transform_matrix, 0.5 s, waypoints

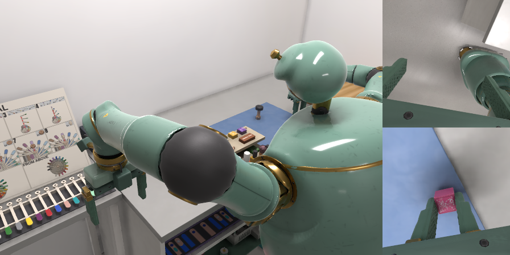R 474 -542 41, 0 0 -100, -32 -95 0, 26. L 328 437 217, 0 0 -100, 0 -100 0, 110. Base. Camera -184 672 745, 64 -56 -52, -66 -75 0
right matrix: 0.948 -0.318 -0.005 0.474 -0.318 -0.948 -0.002 -0.542 -0.004 0.003 -1.000 0.041; gripper: 0.026
left matrix: 1.000 0.000 -0.003 0.328 0.000 -1.000 0.000 0.437 -0.003 0.000 -1.000 0.217; gripper: 0.110
base: 0.000 0.000 0.000

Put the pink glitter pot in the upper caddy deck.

right matrix: 0.973 -0.230 -0.006 0.487 -0.230 -0.973 0.001 -0.358 -0.006 0.001 -1.000 0.103; gripper: 0.016
